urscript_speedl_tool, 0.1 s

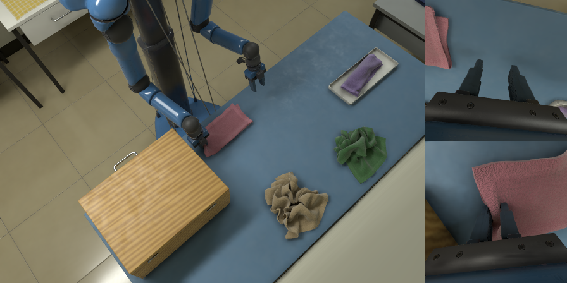R -156 1589 750, 14 99 5, 76 -14 64, 19. L 121 1508 1023, 17 97 -20, 76 0 64, 46. Base. Camera 2425, -6 90 43, 100 7 0

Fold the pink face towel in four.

speedl(in_tool([-0.004, 0.015, 0.004, 0.00, 0.00, 0.00]), a=5) # right
rq_move(214) # right
speedl(in_tool([0.000, 0.000, 0.000, 0.00, 0.00, 0.00]), a=5) # left
rq_move(131) # left
set_base([0.000, 0.000, 0.00])
